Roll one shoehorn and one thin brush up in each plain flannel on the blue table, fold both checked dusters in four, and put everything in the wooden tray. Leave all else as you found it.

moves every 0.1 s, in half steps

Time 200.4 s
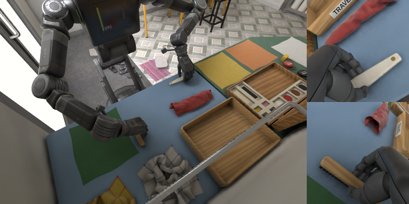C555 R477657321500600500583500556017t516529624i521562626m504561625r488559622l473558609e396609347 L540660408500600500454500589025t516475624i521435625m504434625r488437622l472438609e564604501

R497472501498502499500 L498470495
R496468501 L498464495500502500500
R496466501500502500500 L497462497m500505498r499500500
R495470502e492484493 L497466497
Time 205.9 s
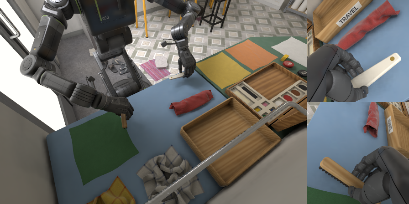C555 R461647339500600500597500524018t515529625i521561626m504561625r488560622l473558609e374605372 L539651407500600500456500590025t515474624i521435625m504434625r488437621l472438609e557610503

R469494474498540499500
R469496474498540499500
R466498476500538500500
R468498476500538500500
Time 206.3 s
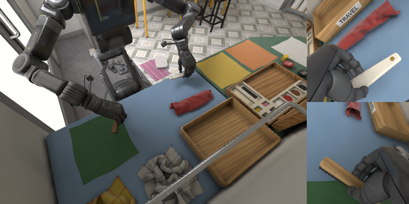C555 R455647334500600500600500496018t515529625i521561626m504561625r488560622l473558609e365605373 L539651407500600500456500590025t515474624i521435625m504434625r488437621l472438609e557610503

R469498474500540500500
R469498474500540500500
R469500474500540500500e472488507
R468502476500538500500
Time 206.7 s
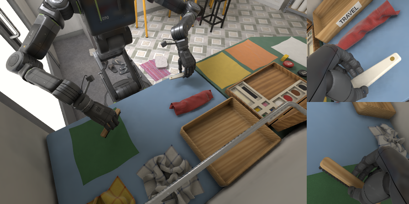C555 R448647328500600500595500467018t515529625i521561626m504561625r488560622l473558609e359603375 L539651407500600500456500590025t515474624i521435625m504434625r488437621l472438609e557610503

R468504476500540500500
R468508476498540499500
R468510476498540499500
R468510476500540500500
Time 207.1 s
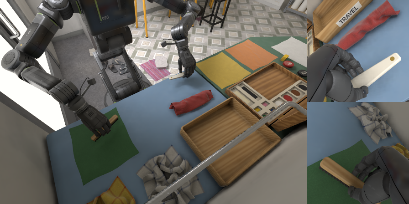C555 R441649322500600500581500442018t515529625i521561626m504561625r488560622l473558609e355603377 L539651407500600500456500590025t515474624i521435625m504434625r488437621l472438609e557610503

R470510477500538500500 Lt502484496r499500500
R469510479499536502500
R472510482499532502500
R479508487500526500500
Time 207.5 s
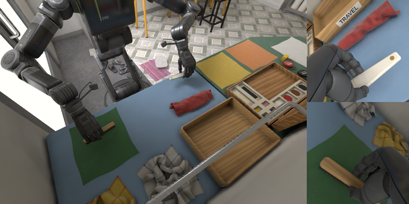C555 R436652317500600500564500423018t515529625i521561626m504561625r488560622l473558609e353603378 L539651407500600500456500590025t516474625i521435626m504434625r487438621l472438609e557610503

R484506490500518500500
R491500495500510500500
hold
hold
